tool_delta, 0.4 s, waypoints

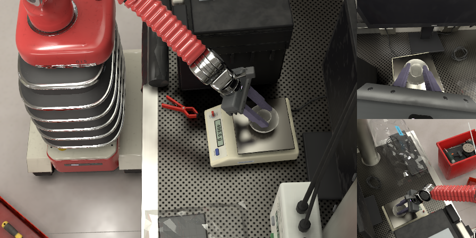R 196 1566 791, 62 77 -17, -26 0 -97, 43. Camera 1696, -3 89 45, 100 4 0

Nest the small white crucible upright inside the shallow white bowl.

R499500502500500500515
